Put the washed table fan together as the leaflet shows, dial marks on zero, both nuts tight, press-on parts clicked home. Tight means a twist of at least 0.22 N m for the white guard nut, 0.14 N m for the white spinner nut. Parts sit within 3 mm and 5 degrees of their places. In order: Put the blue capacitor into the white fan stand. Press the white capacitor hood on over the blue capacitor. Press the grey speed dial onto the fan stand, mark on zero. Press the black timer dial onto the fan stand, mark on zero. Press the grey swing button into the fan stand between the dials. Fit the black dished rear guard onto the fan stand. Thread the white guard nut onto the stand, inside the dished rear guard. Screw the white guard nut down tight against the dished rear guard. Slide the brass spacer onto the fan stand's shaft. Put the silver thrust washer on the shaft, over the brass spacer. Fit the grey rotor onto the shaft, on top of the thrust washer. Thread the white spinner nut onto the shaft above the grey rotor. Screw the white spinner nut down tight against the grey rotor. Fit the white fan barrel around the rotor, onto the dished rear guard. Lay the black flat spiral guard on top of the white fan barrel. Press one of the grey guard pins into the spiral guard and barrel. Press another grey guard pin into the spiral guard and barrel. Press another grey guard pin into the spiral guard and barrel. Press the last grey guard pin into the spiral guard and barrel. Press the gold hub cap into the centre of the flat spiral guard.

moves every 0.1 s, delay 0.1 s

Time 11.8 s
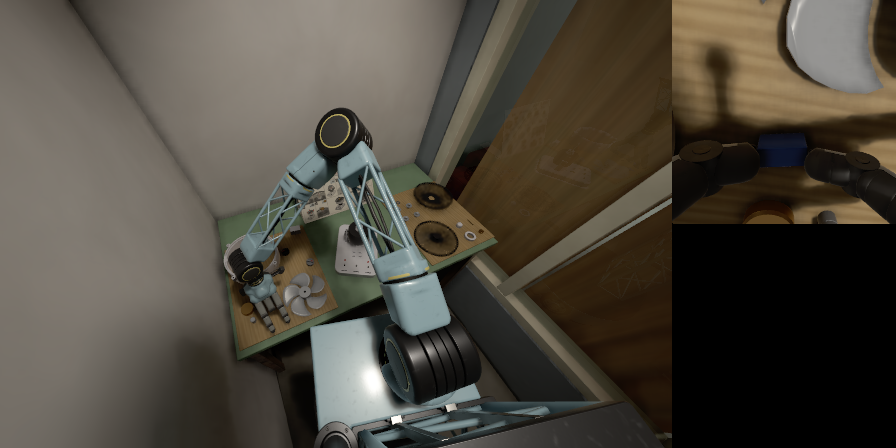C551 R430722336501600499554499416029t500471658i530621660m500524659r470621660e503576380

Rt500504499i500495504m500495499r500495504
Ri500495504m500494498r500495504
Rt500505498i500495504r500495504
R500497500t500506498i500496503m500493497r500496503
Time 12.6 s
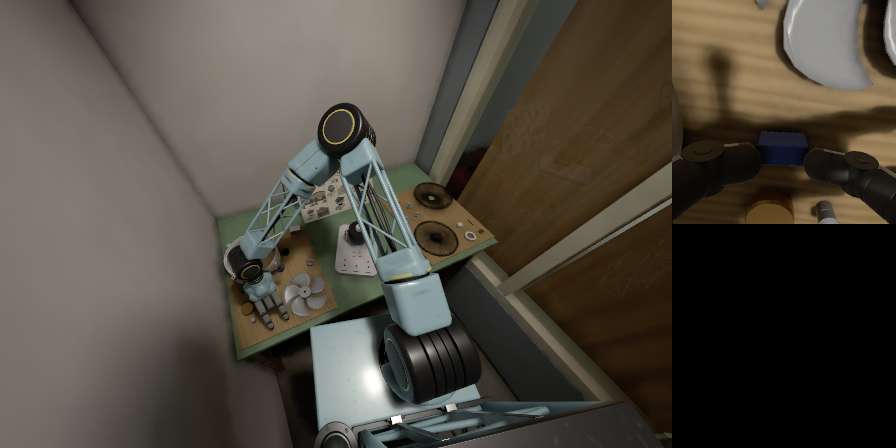C551 R431717337501600499552499414028t500472658i530612667m500524660r470612667e505573380

R544480523497531501500t500508496i500495503m500488495r500495503e555473500
R556486530497539502500i500494504m500487495r500494504e564472497
R559489531497542503500t500509496i500496502m500486494r500496502
R559490531497542503500t500510496i500495502r500495502
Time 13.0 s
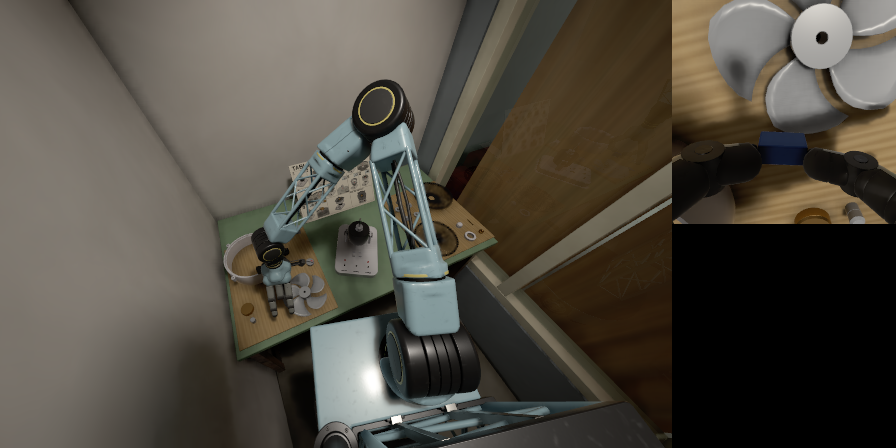C551 R448709346497600497510497401028t500472658i530606671m500523660r470606671e525561378

R559490532498542503500
R558490531498542503500i500494503r500494503e554470477
R558490531499541503500i500493503r500493503e551472474
R558490531500541502500e545471470
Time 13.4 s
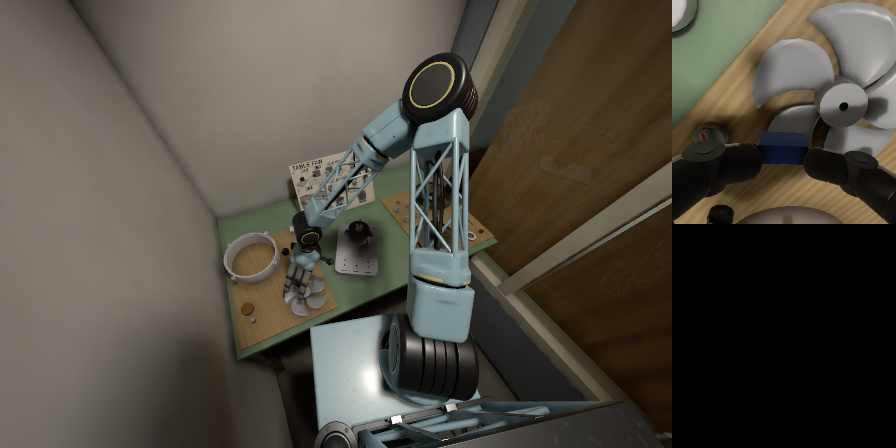C551 R472705359490599498451493413027t500473658i530600674m500524661r470600674e549547371

R559490530500541502500e536470466
R558489530501541503500e529471464
R558490530502542503500e523472465
R558490530502542502500
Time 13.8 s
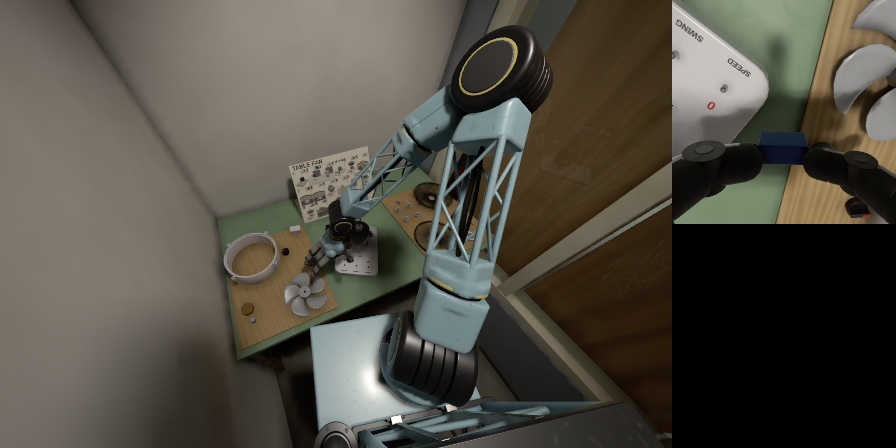C551 R497700372486599506411490455027t500473658i530595676m500524661r470595676e565536357

R556492529502540502500
R548501526503534501500e502488484
R537511520503527500500e507503501
R521519512501516500500e512516515
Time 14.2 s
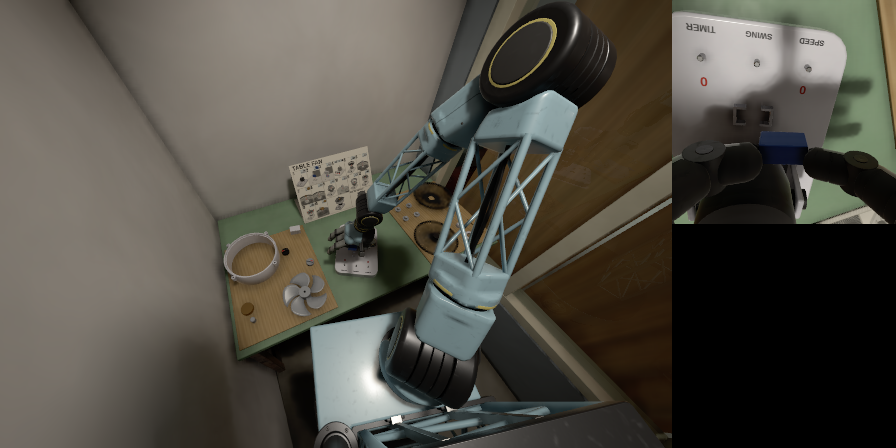C551 R518699383489598516401488507027t500473658i530595676m500524661r470595676e571528346

R508522505501507500500
R501516501
hold
hold
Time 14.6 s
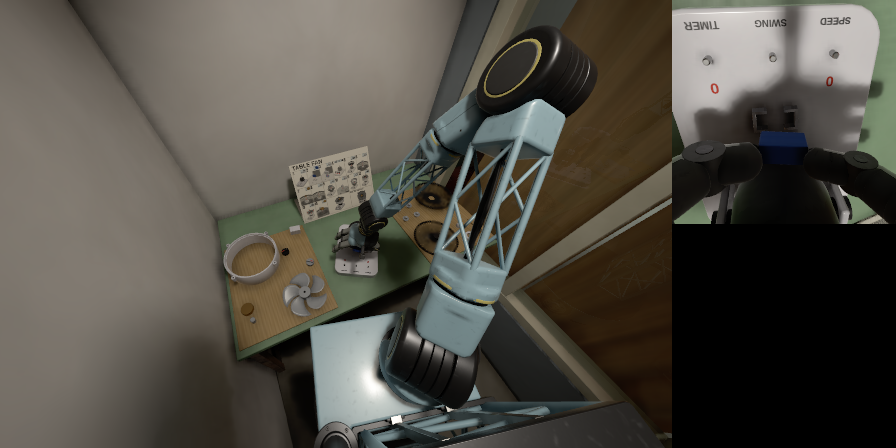C551 R522706385491598517402488517027t500473658i530595676m500524661r470595676e576534352

hold
hold
R501509500
R501517500
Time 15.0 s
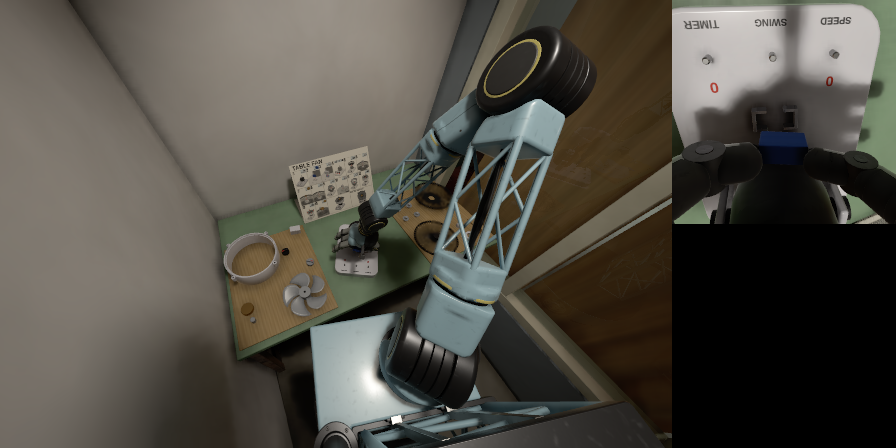C551 R522706385491598518402488517027t500473658i530595676m500524661r470595676e576535353

R501519500
R501513500
R501506498
R502503497
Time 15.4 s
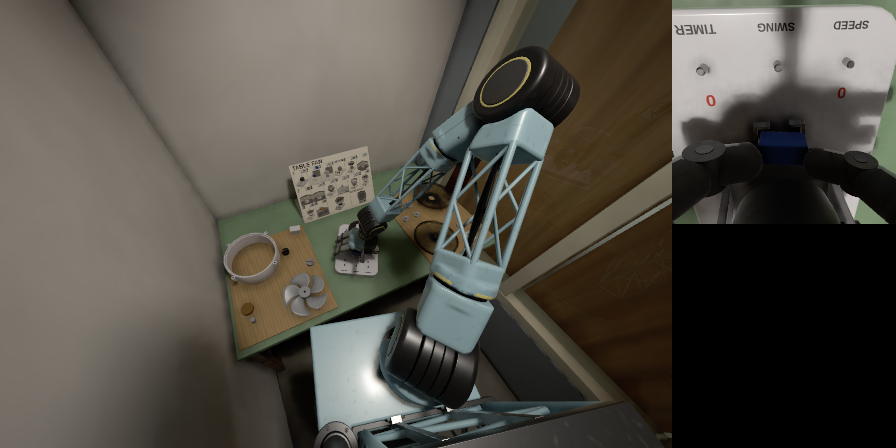C551 R522713385491598518402488517027t500473658i530595676m500524661r470595676e580542359

R502501498497500498500
R501501501494500497500e473491501
R499501504492500496500e477494503
R499501504491500495500e494504506
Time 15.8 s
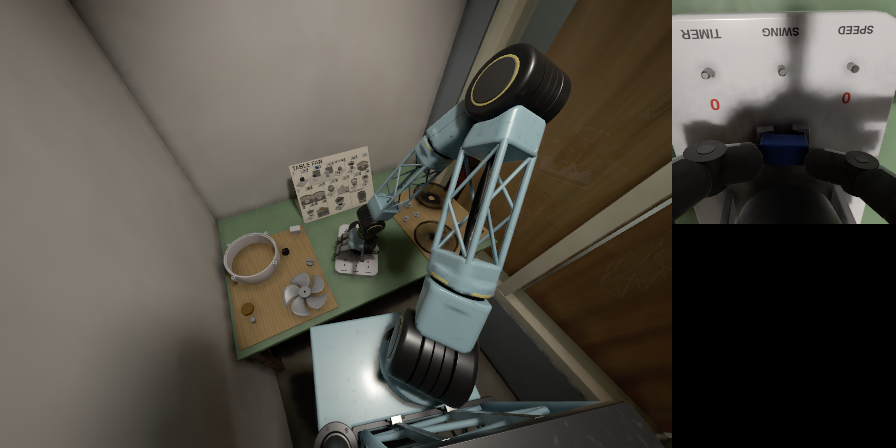C551 R523713385493599513402491517027t500474658i530595676m500524661r470595676e576541359

R499501504491500495500e505511509
R498503503492500496500e504512510
R499505502494500498500e498508509
R499506502
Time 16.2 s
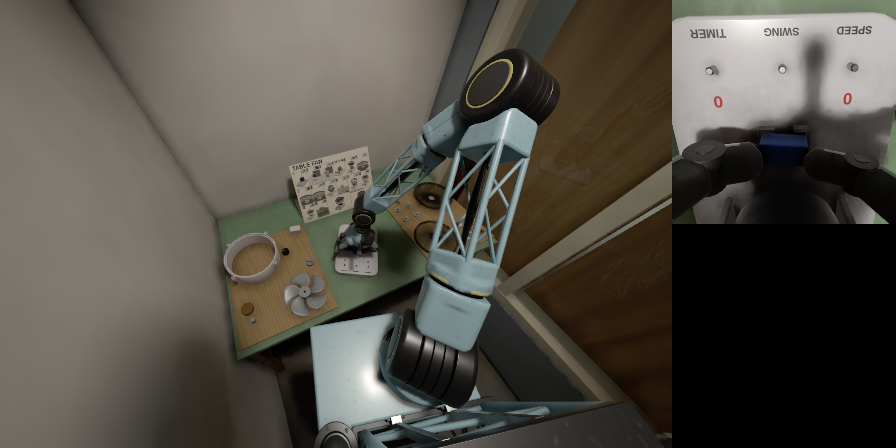C551 R522714386499600501402499518028t500473659i530595676m500524660r470595676e575543362

R499507502
hold
hold
R500501502
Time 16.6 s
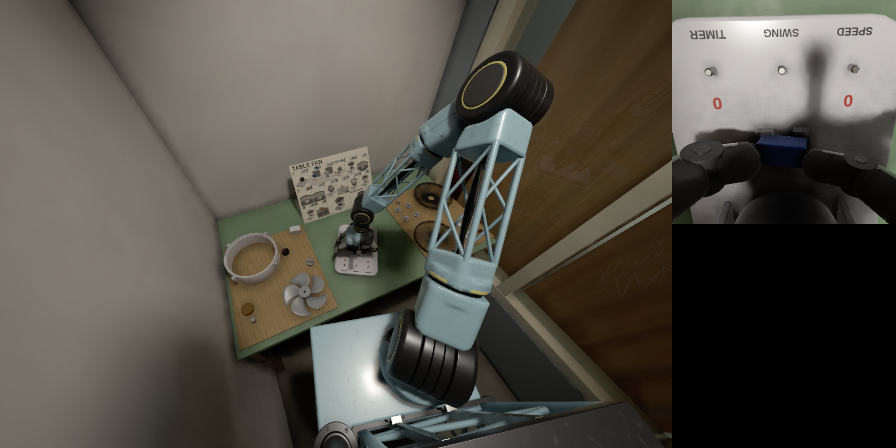C551 R522715386499600500402499517028t500472659i530595676m500523659r470595676e574544363

R500496502
R500490502
R499485501
R499488500
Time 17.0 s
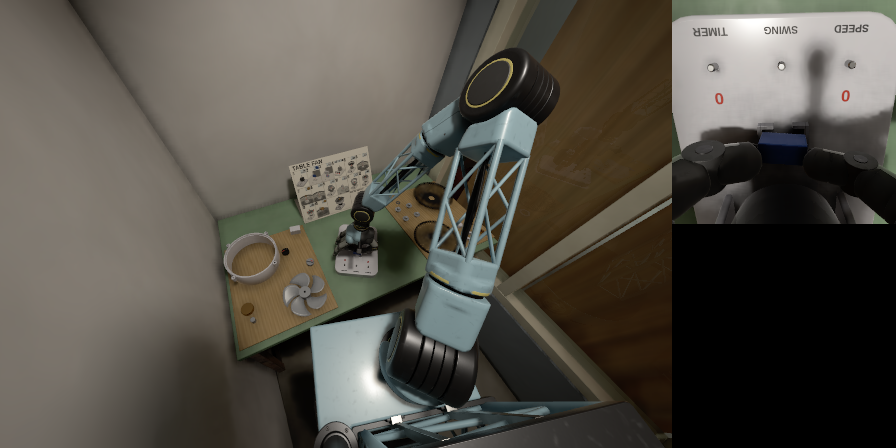C551 R522712386499600500402499517027t500473659i530595676m500523660r470595676e575543361

R500495500
hold
hold
hold
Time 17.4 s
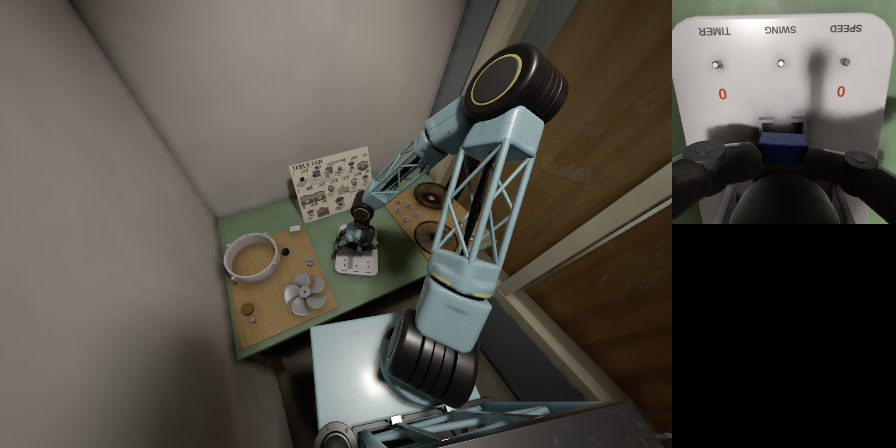C551 R522710386499600500402499517027t500473659i530595676m500524660r470595676e575541359

R501502499504500500500
R501504498508499501500
R500504496510498502500e460481492
R500505496509498502500
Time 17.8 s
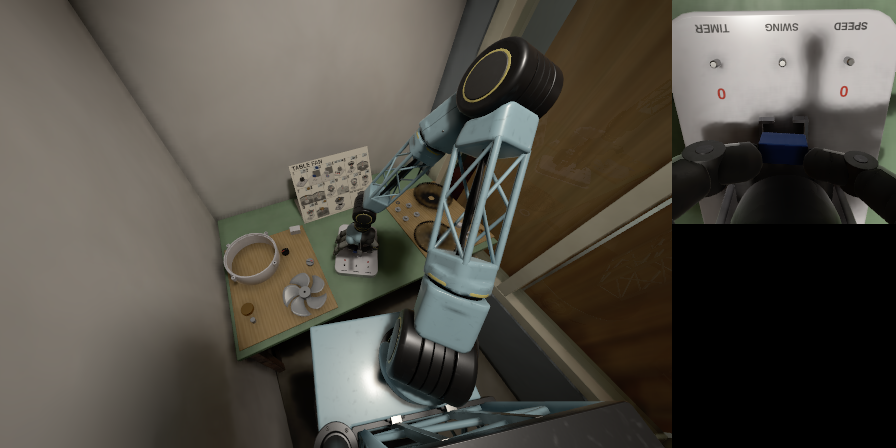C551 R522711386498600507401497517027t500473659i530595676m500524660r470595676e571539359

R500506497507498501500e479496500
R501506497504499501500e493501503
R502503497e500501502
R502501497499500499500e496500501
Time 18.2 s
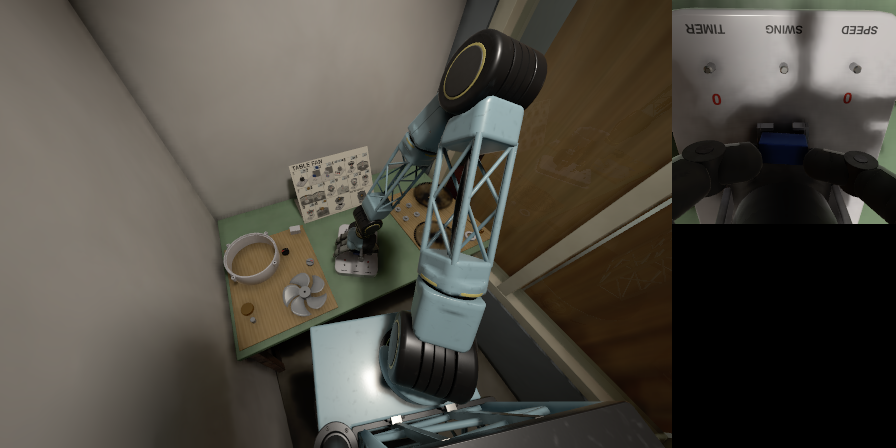C551 R522713385496599515401494514027t500473659i530595676m500524660r470595676e561536358

R501501500496500497500e488498500
R500501502494500496500
R500501503493500496500
R500501503491500496500
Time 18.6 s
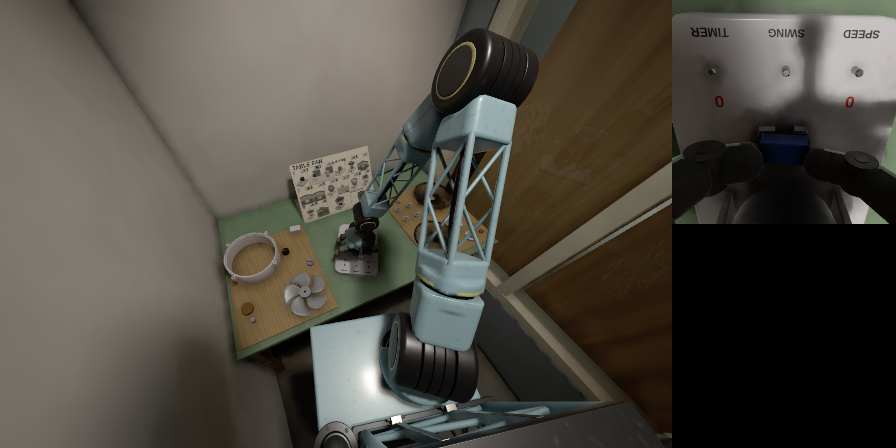C551 R523713385500600509401498514027t500473659i530595676m500524661r470595676e558535358

R499502503490500496500
R499504502492500497500
R499505502495500498500
R499506501
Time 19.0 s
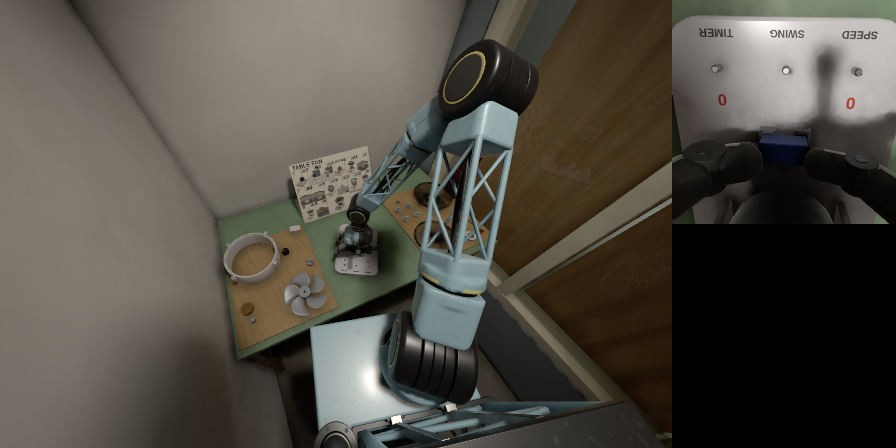C551 R522714385504600498401504514028t500473659i530595676m500524660r470595676e563540362

R500507502t500510494i500499501m500487496r500499501
hold
hold
hold
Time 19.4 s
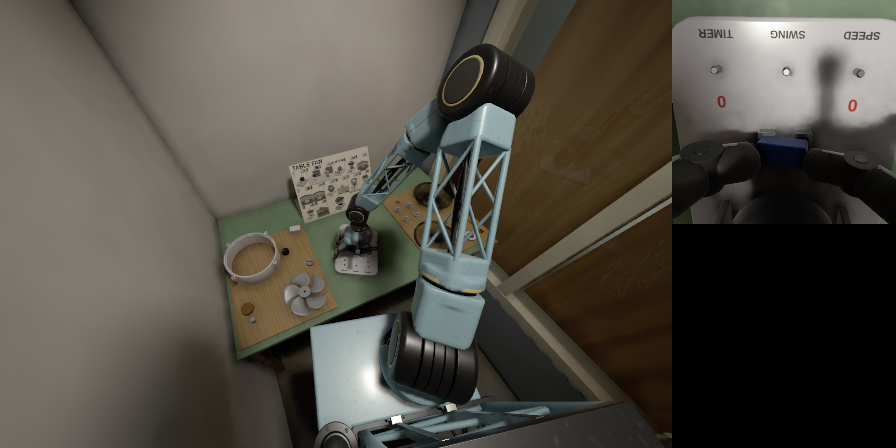C551 R522714386505600497401505514028t500472659i530595676m500523659r470595676e564542364

hold
R499502501t500508496m500491498
R499500501t500503499m500497500
Rt500499500m500500499
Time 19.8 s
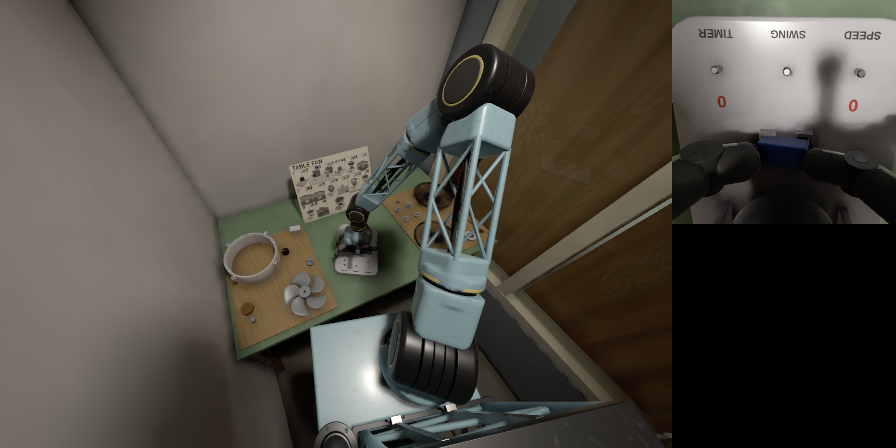C551 R522714385505600497401505514028t500472658i530594677m500523660r470594676e564542364

R499500501m500501500
R499496501t500499500
R499489501500501500500
R496478502500505500500t500498500m500502500
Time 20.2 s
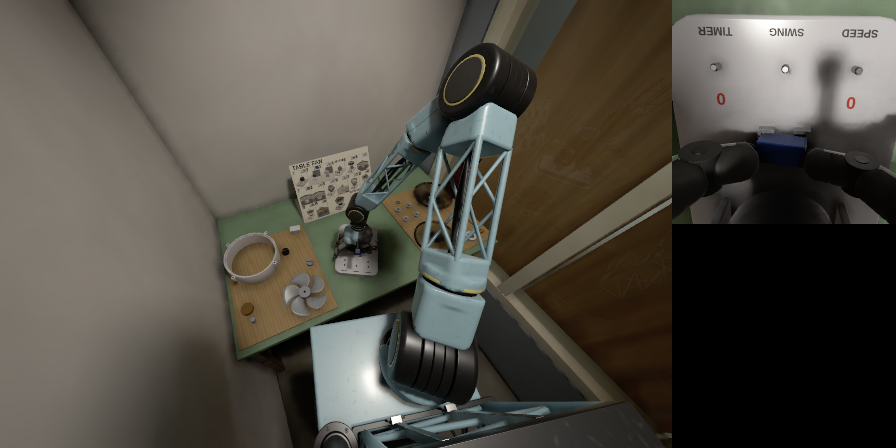C551 R522713386505600497401505514030t500471659i530594677m500524660r470594676e564541363

R491471505500511500500t500495500i500513493m500506500r500513493
R476476512500525501500t500492499i500519489m500510500r500519489
R463487519500539501500t500491503i500523486m500511504r500523486e479497503
R455495522500546501500t500494502i500518487m500508503r500518487e469503510
